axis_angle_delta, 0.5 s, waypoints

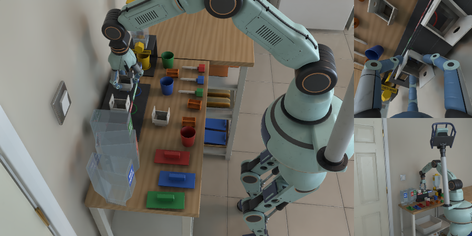R 604 -63 993, 1 -9 -100, 100 -1 1, 50, tips 0 -31 146, 29 16 146, -30 16 146. Base. Camera 317 843 1878, 7 -64 -76, -99 -10 -1

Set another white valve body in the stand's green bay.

position: 0.0 0.0 -2.5; rotation: 0.74 -0.66 -0.11 0.3; gripper: 3.5; thumb: 0.0 1.0 -0.3; index: -1.8 -0.6 -0.6; middle: 1.8 -0.7 -0.6
base: 0.0 0.0 0.0
